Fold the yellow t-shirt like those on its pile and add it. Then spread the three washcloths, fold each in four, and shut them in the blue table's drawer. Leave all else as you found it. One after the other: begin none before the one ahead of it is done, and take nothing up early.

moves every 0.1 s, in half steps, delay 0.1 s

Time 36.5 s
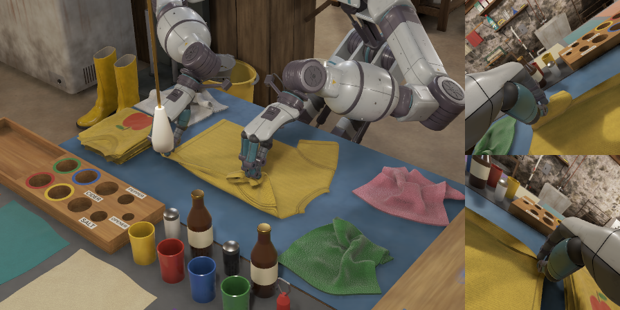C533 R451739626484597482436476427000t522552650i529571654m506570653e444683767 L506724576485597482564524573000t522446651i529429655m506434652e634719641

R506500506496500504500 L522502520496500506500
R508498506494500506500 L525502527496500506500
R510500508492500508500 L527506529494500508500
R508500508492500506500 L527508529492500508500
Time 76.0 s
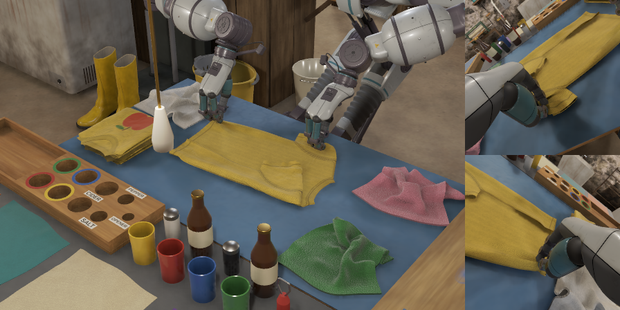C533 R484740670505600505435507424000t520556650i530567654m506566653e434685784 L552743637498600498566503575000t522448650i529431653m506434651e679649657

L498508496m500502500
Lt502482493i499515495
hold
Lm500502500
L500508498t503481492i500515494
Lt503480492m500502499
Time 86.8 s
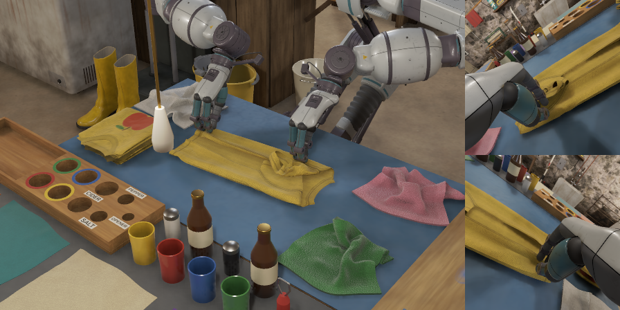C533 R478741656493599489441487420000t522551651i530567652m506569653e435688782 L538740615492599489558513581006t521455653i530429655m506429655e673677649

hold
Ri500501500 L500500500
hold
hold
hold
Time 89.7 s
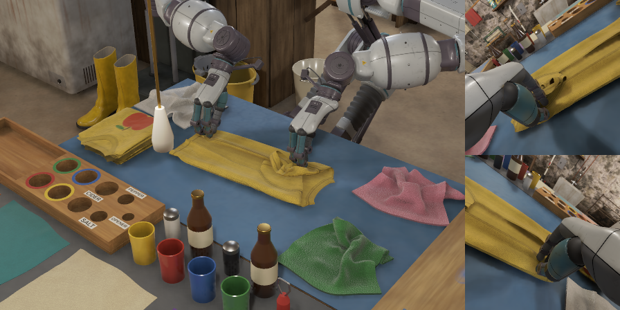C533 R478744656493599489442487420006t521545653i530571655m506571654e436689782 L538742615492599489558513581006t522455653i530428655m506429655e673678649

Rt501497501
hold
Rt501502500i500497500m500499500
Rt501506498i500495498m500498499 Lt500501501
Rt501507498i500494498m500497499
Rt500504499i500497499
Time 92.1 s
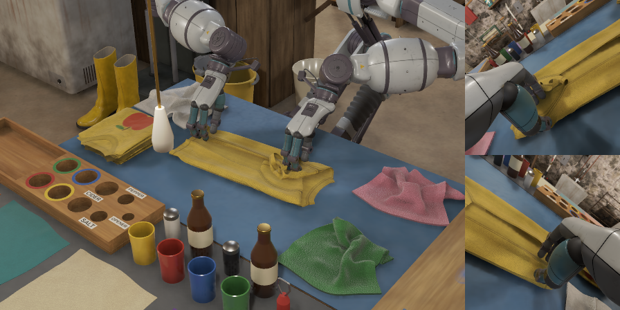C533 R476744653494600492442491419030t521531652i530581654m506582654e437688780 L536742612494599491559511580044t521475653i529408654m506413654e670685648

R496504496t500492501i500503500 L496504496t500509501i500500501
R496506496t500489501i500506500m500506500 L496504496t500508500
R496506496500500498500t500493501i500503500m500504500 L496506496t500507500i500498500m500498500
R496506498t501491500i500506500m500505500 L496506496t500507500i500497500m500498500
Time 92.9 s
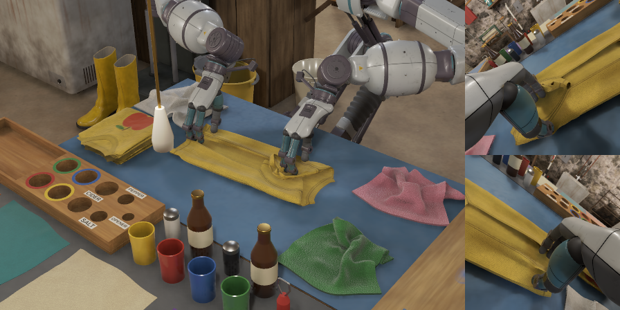C533 R475743652496600494442492419051t522520653i530591654m506591654e437688779 L534742610494599491559511580059t522484653i530405655m506405654e669688648

R500506500t500512499i500494499m500496499 L496506496502500500500t500504500m500498500
R500506500500500500500t501518498i500490498m500495499 L496504496t500505500i500495500m500495500
Rt501515498m500495499 L496504496t500503500i500497500m500498500
Rt501506500i500496500 L496504494500500498500t500506500i500495500m500495500
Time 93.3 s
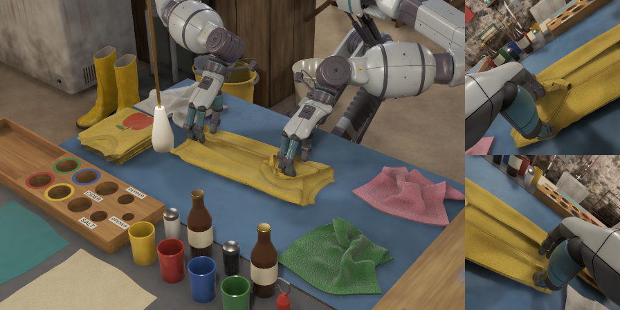C533 R475744652496600494442493419032t522532652i530583653m506587654e437688779 L534742609494600493559509580069t521489653i530400655m506400654e668690648

Rt499489502i500509502m500505501 L496504494t500503500i500498500m500498500
Rt499485502 L496504494t500506500i500495500m500495500
R500504500t499485502m500506501 L496504496t500503500i500497500m500497500
R500508500t500488501 L496504496500500500500t500505500i500494500m500494501
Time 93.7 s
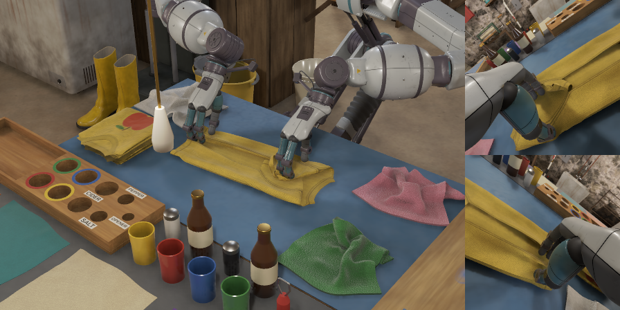C533 R475744652496600494442493419042t521527653i530590655m506590654e437688779 L533742608495600493559509580077t522493653i530396655m505396654e667693647

R500508500 L496506494t500503500i500497500m500497501
R500506500 L494506494502500500500t500506500i500495500m500495500
L496504494t499503500i500498500m500498500
L496504494t500506500i500495500m500494500
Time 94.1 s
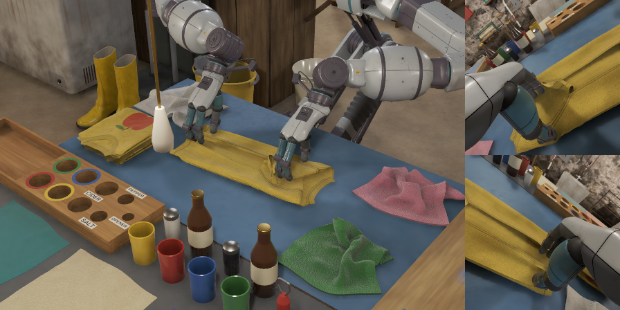C533 R475743652496600494442493419049t521522653i530591655m506591654e437688779 L532742607495600494559507580086t521497653i530391655m505391655e665695647

Rt501497501 L496504496t500504500i500497500m500497500
L496504496t500506499i500494500m500494500
R500504500t501498500 L496504494500500498500i500497500m500497500
Rt501499500 L496506494t500507499i500495500m500494500
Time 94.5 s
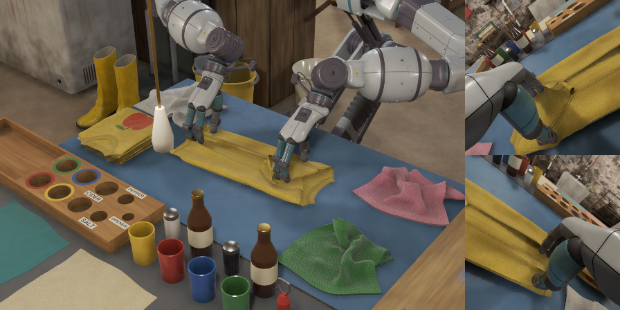C533 R475743652496600494442493419049t521522654i530591655m506591654e437688779 L532742606496600494559507580096t521502653i530386655m505386655e664697646

R500506500 L496504496t500504500i500498500m500498500
Rt501500500 L496502496t500506500i500495500m500495500
Rt501501500 L496504496t500503500i500498500m501499500
L496504494t500506499i500495499m501495499
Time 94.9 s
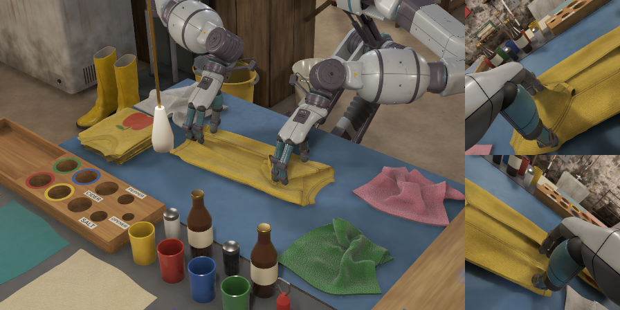C533 R475743652496600494442493419049t521522653i530591655m506591654e437688779 L531742605496600495559506580105t521507653i530381655m505381655e663698646

Rt501501500 L496504494t500504499i500498499m500497499
Rt501502500 L496506494500500500500t500506499i500494500m500494500
L496504496t500500501i500499500m500499500
Rt501502500 L496504496t500501500i500498500m500497500
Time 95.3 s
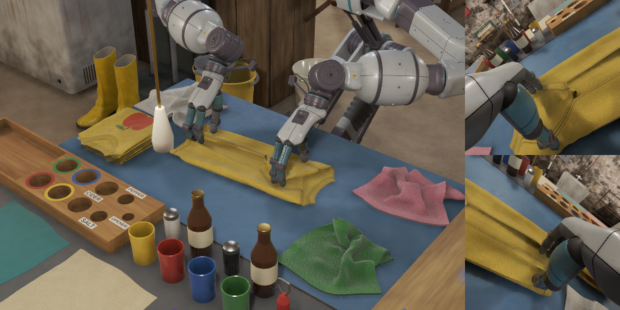C533 R475743652496600494442493419048t521523653i530591655m506591654e437688779 L530742604497600495559506580116t521512652i530375655m506376654e662700646

Rt501502500 L496504496500500500500t501501499i500497499m500496500
Rt501503500 L498504496t501501499i500496500
Lt501499500i500497500
Lt501497501
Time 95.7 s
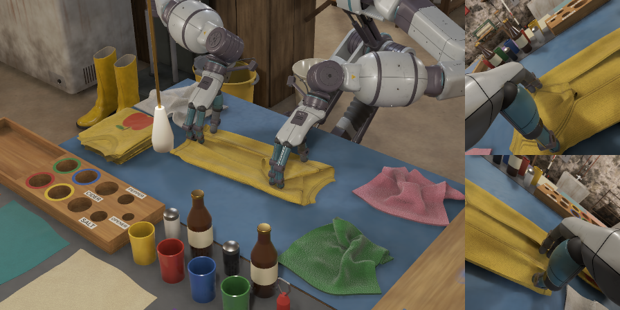C533 R475743652496600494442493419047t521523653i530591655m506591654e437688779 L530743604497600496559505580119t522513651i530373654m506373655e661701646

Rt501502500 Lt501495501
Lt501493502
hold
Rt500502500
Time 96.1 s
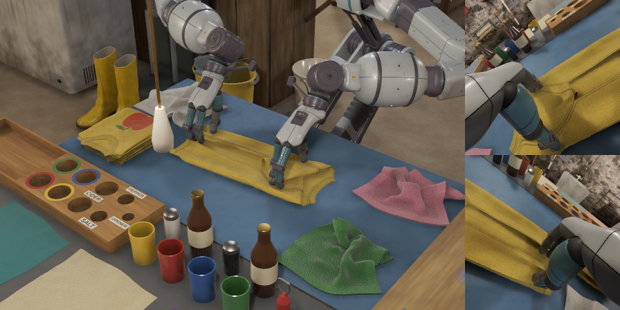C533 R475743652496600494442493419046t522525653i530591655m506591654e437688779 L530742604497600496559505580117t522510652i530374655m506372655e661701646

Lt500497500
hold
R500502498 L498502498t500496500i500499500m500501500
R500494498500498500500 L498492498
R500484498 L498482498500502500500t499496502i500502500m500503500
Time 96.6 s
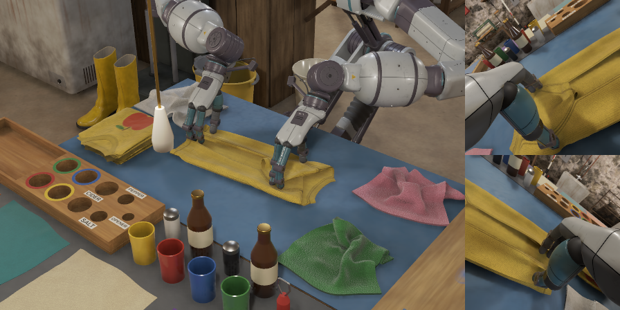C533 R475743652496600494442493419045t521526653i530591655m506591654e437688779 L530742604497600496559505580114t522507652i530373655m506372655e661701646

R502472498502496500500 L500472496
R506468496504494500500m500499500 L500466494502506500500t499499501i500501500
R510470494502486500500t500499500i500499500 L500470494502514500500t500501500i500503500m500504500
R516476490502478500500 L500478490502522498500t500498500m500501500
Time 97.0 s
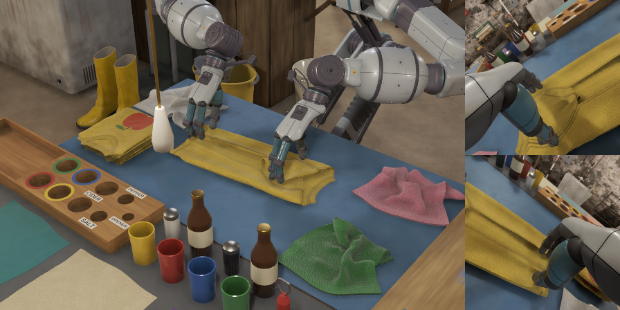C533 R476738651496600496445494417044t522526653i530591655m506591654e437685779 L529736603497600497562505578109t522504654i530375655m506375654e661699645

R520480486502474500500e500480496 L500482488500528498500t500489502i500508502m500504501
R528480483502472498500t500501500 L500482486500530500500t500499499i500501500m500502500
R536482481502472498500t500501500 L502484482502528500500t500500499i500503499m500505500
R541484477502474498500i500499500 L500486482502528500500i500502498
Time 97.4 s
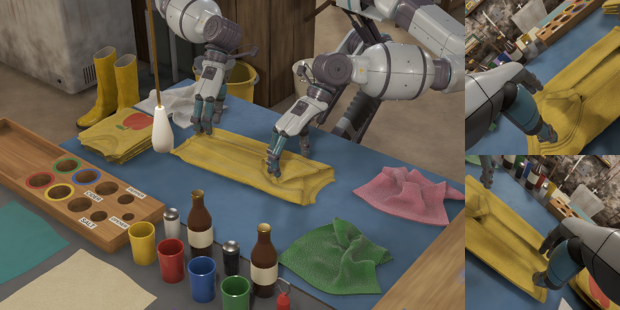C533 R481733649497600497463496407044t521526653i530590655m506590654e438681777 L530732600498600497577503564099t522500654i530381656m506379655e662696645

R545486473502474498500m500499500 L500488480500530498500t500498499i500502499m500505499
R551486469502472498500t500501500m500499500e517490470 L500488478500530498500t500496500i500504500m500505500
R553488467502472500500e519492468 L500490478502530500500t500496500i500506500m500505500
R555488467500472500500i500499500e521494464 L502492478502528500500t500495500i500506500m500505500
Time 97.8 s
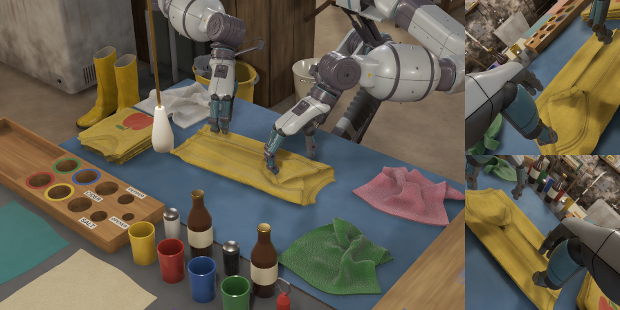C533 R492730643498600498483498402042t522527653i530589655m506590654e441680770 L530729596498600498589502545093t522499653i530385654m506385654e660697644

R557492467500472498500m500499500e523498462 L502492478500528498500i500506500m500505500
R557492465502472498500t500501500m500499500 L502492478500530498500t500496500i500506500m500505500
R555494465502474498500 L500496480500530498500t500496500m500505500
R555496467502474498500 L502498480502528498500t500496500i500505500m500505500
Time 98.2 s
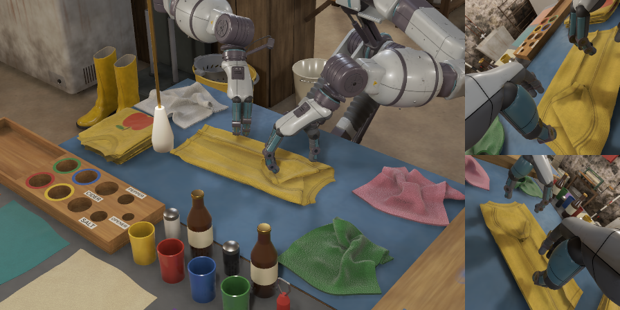C533 R504728636499600499504499400041t522527653i530588655m506589654e447679762 L530727591499600499597501524082t522494653i530393654m506391654e655700643

R553498467500472498500 L500498482502528500500t500496500i500504500m500505500
R549500467500472500500m500499500e531504463 L502498484500528500500t500496500i500505500m500505500
R549502469500470500500e531504465 L502500486500528498500t500496500m500505500
R549502469500470500500t500501500i500499500m500500501e533494463 L502502486500528498500t500496500i500505500m500505500
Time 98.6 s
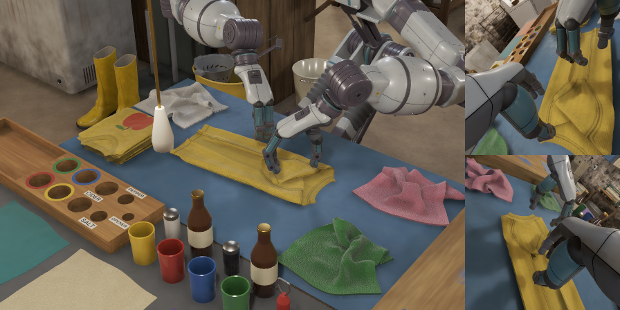C533 R515728629499600500524500403040t522528653i530588655m506588654e454680753 L531727588499600499600501503071t522489653i530399654m506397654e649704641

R549506467500470498500m500499500e535496463 L500504486500528500500t500496500m500505500
R549504467500470500500t500502500 L502504486500528500500t500496500i500505500m500505500
R549508467500470500500t500501500e543508459 L502504486500528498500t500496500m500504500
R551508467500470500500e545492459 L502506486500526498500t500496500i500505500m500505500
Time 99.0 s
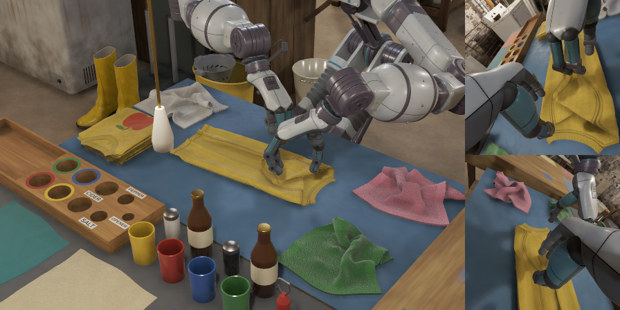C533 R526729622499600500546501411038t522529653i530587655m506587654e463681744 L532728585499600500598501481061t522485653i530404654m506403654e641707639

R551510465498472498500e547496459 L502508488500526500500t500496500
R551510465498472500500e553508457 L504508488500528500500t500496500i500504500m500505500
R551514465500470500500e563520453 L502510488500528498500t500495500i500504500
R551514463500470500500i500499500e567514455 L502512488500526498500t500495500i500504500m500505500
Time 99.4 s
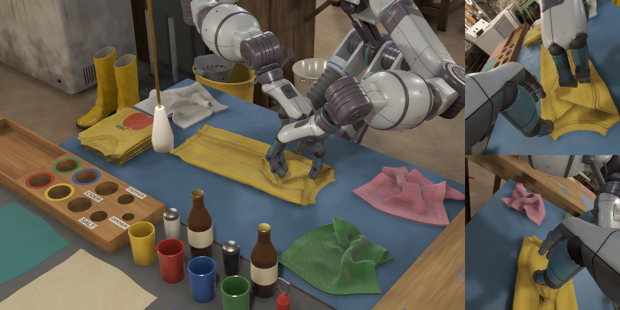C533 R537731615499600500564501423038t522529653i530587655m506587654e475682735 L532730582499600500592501461051t522480653i530408654m506409654e634708638

R547516465500472500500e569508456 L502512488500524498500t500495500i500504500
R543514469500476500500e567508459 L502510490500522500500t500495500i500503500m500503500
R537510477500480500500 L500508494500518500500t500496500
R526508483498486500500 L502508496500514498500t500496500
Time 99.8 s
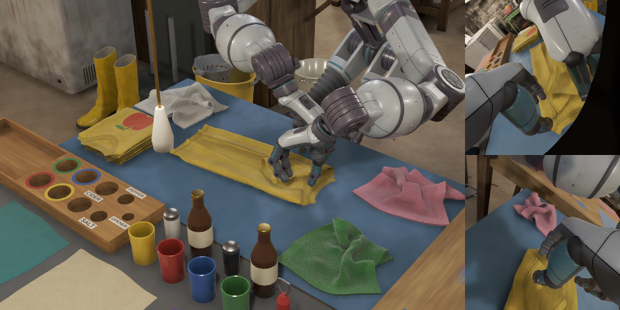C533 R547734608500600500578501438037t522529653i530586655m506587654e490684727 L533732580499600500584501446041t522474653i530413654m506413654e627709637

R512504492 Lt500494499i500504500m500502500
R502502498500498500500 Lt499499500i500501500m500501500
Lt500497500i500501500m500501500
Lt500501500i500498500m500499500
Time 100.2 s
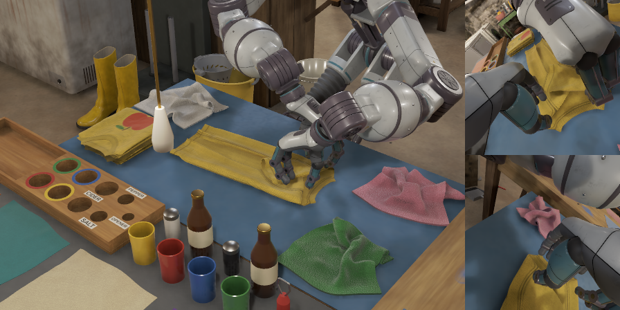C533 R550735606500600500581500442037t522529653i530586655m506587654e493684725 L533733580500600500581500442035t522470653i530415654m506414654e626709636

R500502500 L500502500
R500506498 L500508500500500502500
R502512498e502498500 L500514500
R506518498e500488502 L502520500502500502500
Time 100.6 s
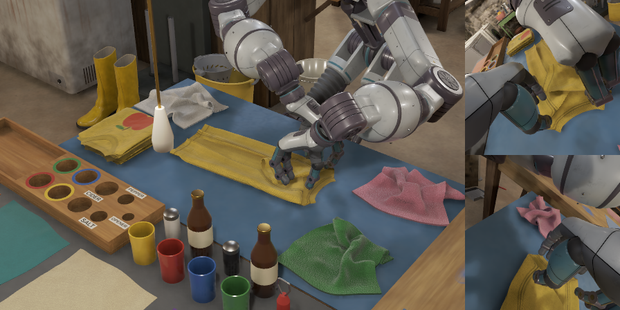C533 R550736606500600500581500442037t522529653i530586655m506587654e493685725 L533734580499600500581501442037t522470653i530414654m506414654e626710637

R504520498e500480500 L502522500504500504500
R502518500e500494500 L500524500
R500512500e500508502 L500522500502500502500
R500506500500502500500 L500512502
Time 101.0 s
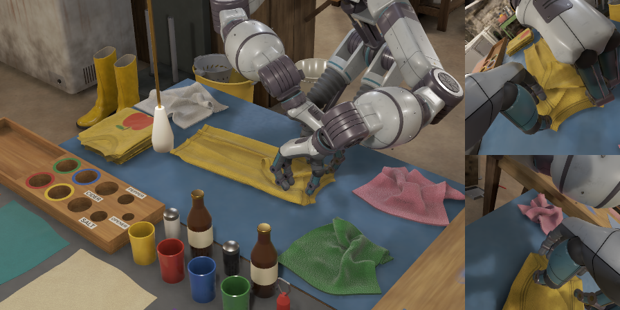C533 R551740606500600500581500442037t522529653i530586655m506587654e493683725 L533739580497600502581504442037t522471653i530414654m506414654e627712637

hold
hold
hold
hold
L500504498
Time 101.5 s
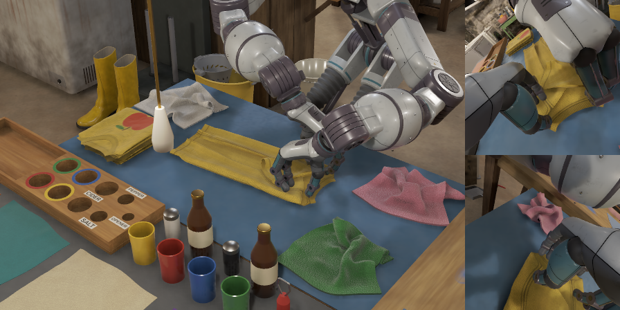C533 R550740606500600500581500441037t522529653i530586655m506587654e493683725 L533739580497600502581504442037t522471653i530414654m506414654e627712638

R500504500 L500506500
R500508500 L500506500
R500508500 L500506500
R500506500 L500508500
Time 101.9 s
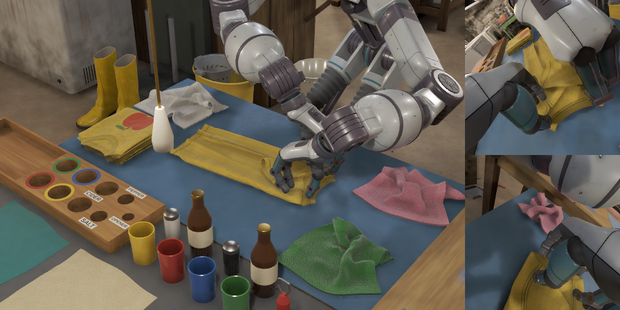C533 R550741606500600500581500441037t522529653i530586655m506587654e493684725 L533740580497600502581504442037t522471653i530414654m506414654e627712638

R500506500 L500508500
R500508500 L498508500
R500508500 L498508500
R500508500 L500508500
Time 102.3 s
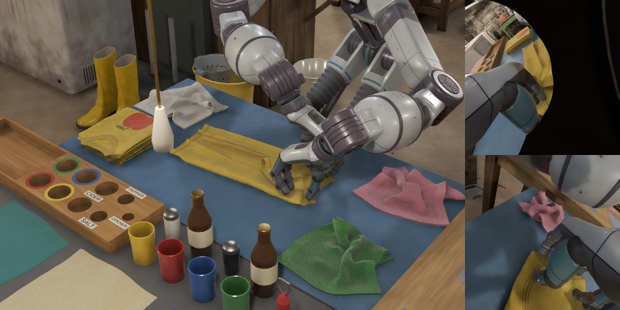C533 R550742606500600500581500441037t522529653i530586655m506587654e493685725 L533742580497600502581504442037t522471653i530414654m506414654e627713638

R500508500 L500508500
R500508500 L500508500m499500500
R498508500 L500508500
R498508498t500501500 Lt500498500
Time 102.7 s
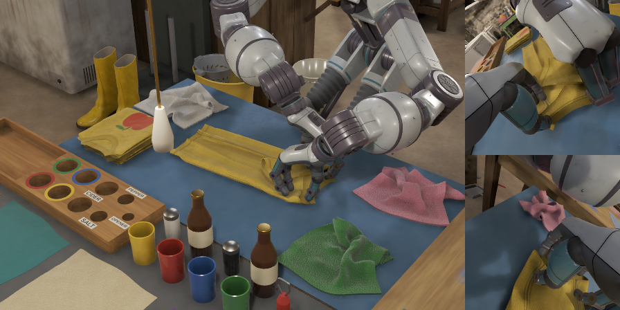C533 R550744606500600500581500441037t522529653i530586655m506587654e493686725 L533743580496600502581504442036t521471653i530414654m506414654e628713638

R500510498 Lt500495500i500503500m500501500
Rt500502500i500498500m500497500 Lt501488498i500507499m500503499
R498508500t500507499i500496499m500498500 L498510500t502480495i500512497m501507498
R496510500t501516497i500490498m500495499 Lt502477493i500515496m501509498
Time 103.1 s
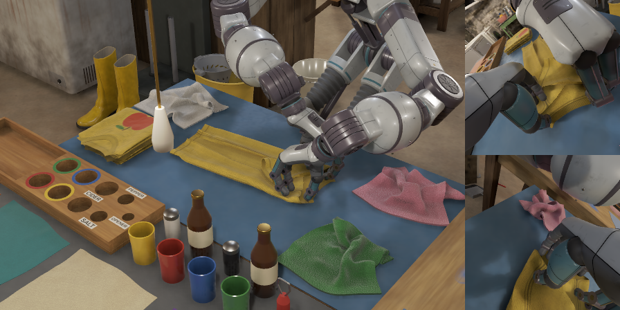C533 R550744606499600500581501441035t521530653i530585655m506586654e493686725 L533743580496600502581504442026t522463652i530418654m506416653e627713638

Rt502525493i500485496m500493497 L498508500
R498508500t503524493i500485496m500492498 L498506500t501490497i500509498m500505499
R498506500t502517494i500489497m500493498 L498506502t500494499m500504500
R498504502t501510497i500493498m500495499 L498508502t501492498i500508498m500504500
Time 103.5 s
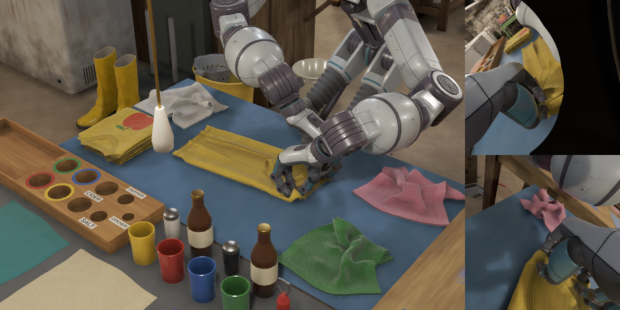C533 R550745606499600500581501441003t523551648i530572651m506578652e493686726 L532743580496600502581504442002t523448648i530428652m506424651e627714638

R496506502i499492498m500496499 L498508502m500504500
Rt501510497i499491498m500496500 Lt501490497i500509498m500504500
R496508500t501510497i499489497m500496500 L498508500t500491498i500508498
R496508502t502512496i500488497m500495500 L496510502t501488496i499510497m500504499
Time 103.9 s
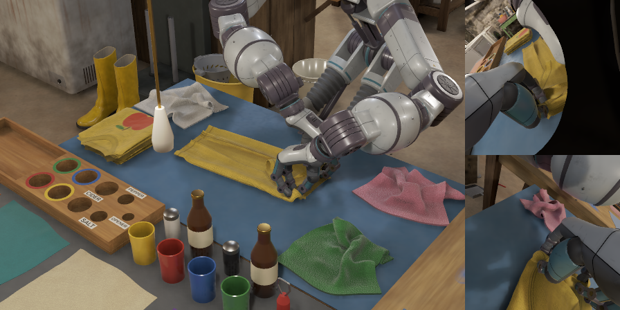C533 R550745607500600500581500441000t522552649i529572652m506574652e492687726 L532743581496600502581504442000t523449649i530429652m506428652e627714638

R494510502i500488496 Li499511497
R494510502t502514495i500487496m500495499 Lt501485494i499512496m500504499
R494510502i500486496 L496510500m500504499
R492510500t502515494i500486495m501495498 Lt502484494i500513495
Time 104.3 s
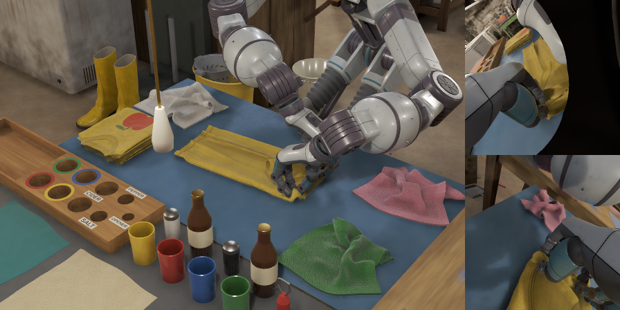C533 R549745607500600499581500441000t522552649i530572653m506572653e491687726 L532743581496600502581504442000t522449650i529429653m506430652e627714638

R492510500i499485495 L496510502m500504499
R494510502t502516494m501495498 L496510502t502483494
R494510502m500495498 L496510500
Ri500485494 L496510500
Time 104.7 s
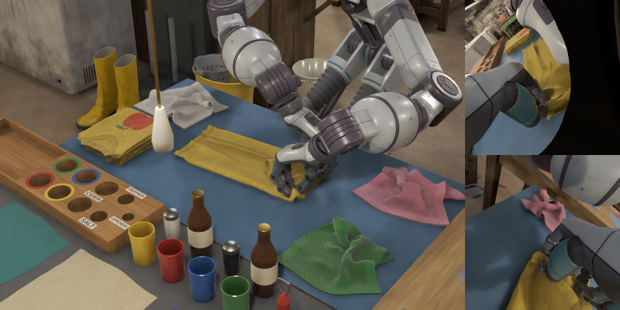C533 R549744608500600500581500441000t522552650i529571654m506571652e491687727 L531743582496600502581504442000t523449650i530429653m506431652e627714638

R494510500t503517494i500484494m500494498 Lt502483493i500514495m500504499
hold
hold
Ri499483494 Lt501482493i499514495m500504498
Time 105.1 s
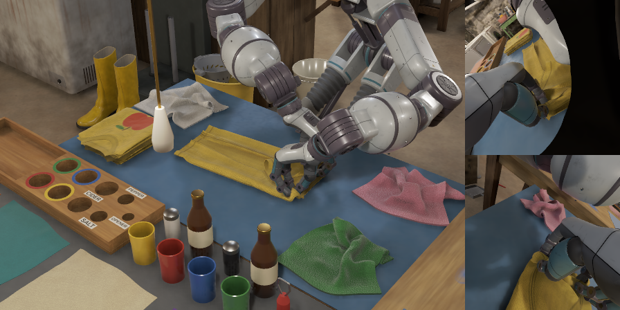C533 R548744608500600500581500441000t522553651i529572654m506571653e490687727 L531743582496600502581504442000t523449651i530430653m506432652e627714638

Rt502517493m500493498
Li499515495
Ri500482493
Rt503519492m501493497 Lt502481492m500504498
hold
R496500500 L498500500t502480492
R496486502500498500500 L496486500498502498500m501504499
R494470504498498498500 L494472502498502496500i500515494
